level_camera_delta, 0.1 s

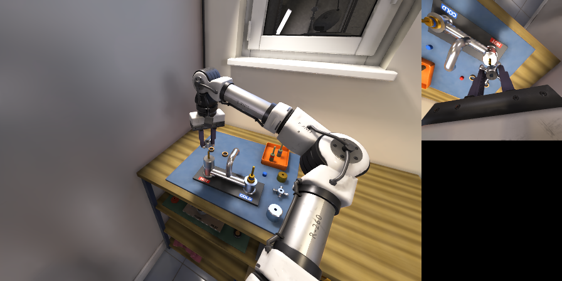R -13 347 477, 0 100 0, -95 0 -30, 30. Base. Camera 527, 0 58 82, 100 0 0

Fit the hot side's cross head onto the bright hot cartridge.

R504515497500500500470 B500500500
